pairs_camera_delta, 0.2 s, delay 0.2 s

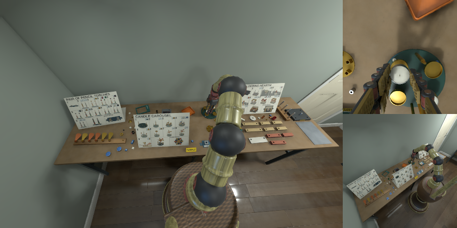R 357 -33 1107, 0 62 79, -12 -78 61, 36. Base. Camera 938, 0 -61 -79

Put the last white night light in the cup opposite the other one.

position x=-1 y=+10 z=+11 rotation rx=+0.7 ry=+0.0 rz=+0.0 grip=-5 | base forward=+0 left=+0 turn_left=+0.0
